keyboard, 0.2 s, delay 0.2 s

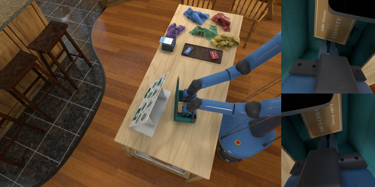R 264 1270 645, -22 98 -1, -97 -21 15, 13. L 246 1270 524, -20 98 7, 97 21 -14, 13. Base. Camera 1296, -6 87 49, 100 7 0

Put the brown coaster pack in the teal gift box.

R> w1 L> a1
